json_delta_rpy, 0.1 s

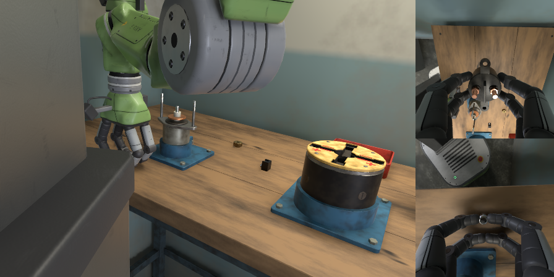R 389 20 1, 0 0 -100, 50 87 0, 9, tips 18 -14 130, 18 11 130, -18 7 129, -18 -5 130. L 587 80 191, 0 0 -100, 87 -49 0, 43, tips 18 30 146, 18 -29 146, -18 -29 146, -18 29 146. Camera -175 -173 274, 94 6 -34, 9 -99 7

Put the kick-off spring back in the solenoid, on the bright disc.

{"right": {"position": {"x": -0.2, "y": -0.8, "z": 10.7}, "grip": 0.00, "index": {"index_x": 0.0, "index_y": -0.9, "index_z": -0.5}}, "left": {"grip": 0.22, "thumb": {"thumb_x": -0.1, "thumb_y": -0.9, "thumb_z": 0.0}, "index": {"index_x": 0.0, "index_y": 1.1, "index_z": -0.1}, "middle": {"middle_x": 0.0, "middle_y": 1.0, "middle_z": 0.0}, "ring": {"ring_x": 0.0, "ring_y": -1.9, "ring_z": 0.1}}}
